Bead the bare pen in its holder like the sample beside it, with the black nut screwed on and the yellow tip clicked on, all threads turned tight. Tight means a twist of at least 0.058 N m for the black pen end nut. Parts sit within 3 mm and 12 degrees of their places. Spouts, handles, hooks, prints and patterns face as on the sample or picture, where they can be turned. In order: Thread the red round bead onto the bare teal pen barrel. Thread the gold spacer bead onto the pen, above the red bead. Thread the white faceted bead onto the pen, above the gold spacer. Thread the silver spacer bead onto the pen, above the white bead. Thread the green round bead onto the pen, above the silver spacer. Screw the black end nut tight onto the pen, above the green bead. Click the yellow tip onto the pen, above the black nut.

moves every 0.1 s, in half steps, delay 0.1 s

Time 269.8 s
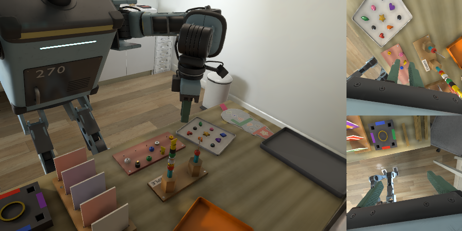C533 R389565342500600500426499433110e314521357 L519598392500600499499499400023e536547465

L472568560e517522547
L480576541
L489576526
L494556513
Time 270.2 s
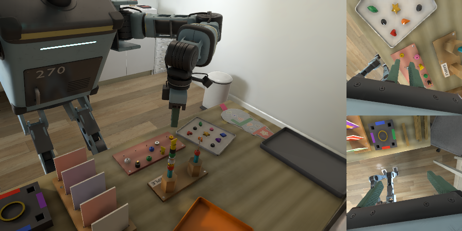C533 R389565343500600500426499433110e314521357 L513613404500600500499500400023e539553476

L497534507
L497514503
hold
L500500500
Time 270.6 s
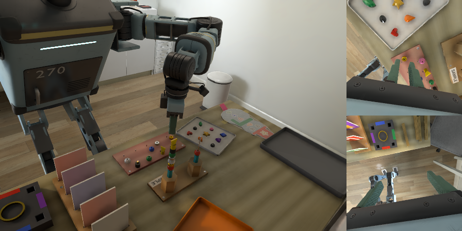C533 R389565343499600500426499433110e314521357 L513620405500600500499500400023e540557477

hold
L500502500
L500514500
L500526500
L500530500
L500528500
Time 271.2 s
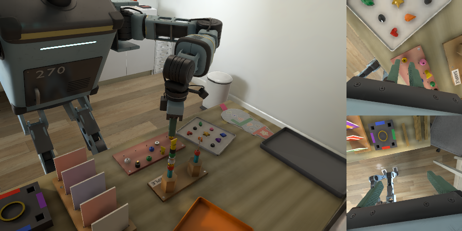C533 R389565343499600500426499433110e314521357 L513623405500600500499500400023e540559477

L500522500
L500516500
hold
hold
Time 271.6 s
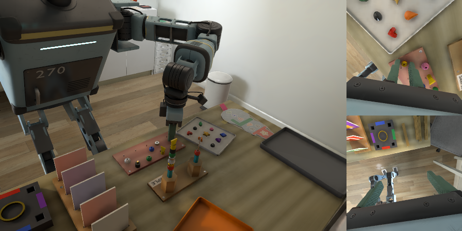C533 R389565343499600500426499433110e314521357 L513628405500600500499500400023e540561476

L500500500500500500489
hold
hold
hold
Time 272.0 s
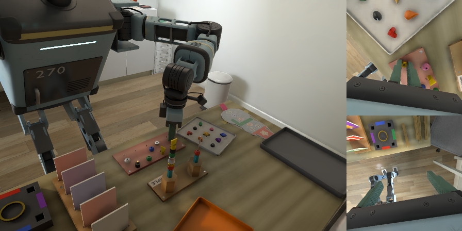C533 R389565343499600500426499433110e314521357 L513628405500600500499500400014e540561476

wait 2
L501474498
L502444496e499468502
L503416493500496500500e497454501
L506404485500492500500e495452491
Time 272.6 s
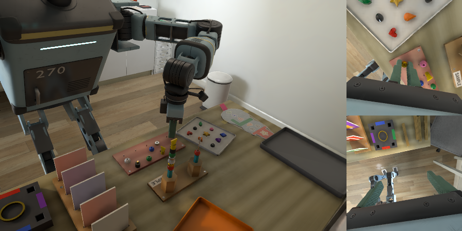C533 R389565343499600500426499433110e314521357 L513622405500600500499500400014e540558476

L514400471500488500500
L520406459501488498500
L527416438501488498500
L533438423500488500500
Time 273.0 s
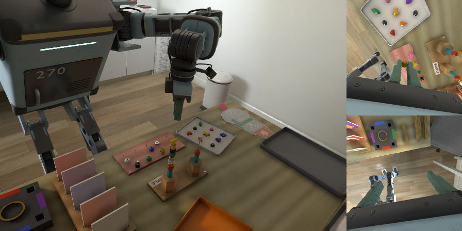C533 R389565343499600500426499433110e314521357 L516601399500600500506500400014e538548473

L541460411500488500500
L545478406500488500500
L540492413500490500500e459494424
L533500427498492499500
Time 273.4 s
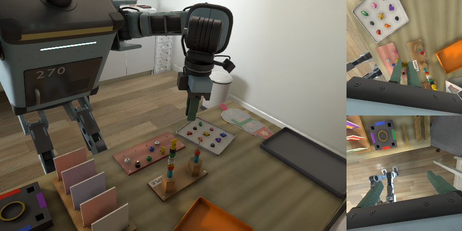C533 R389565343499600499426499433110e314521357 L524591381499600500516500401014e531545457

L523504451
L513506475
hold
L503502499
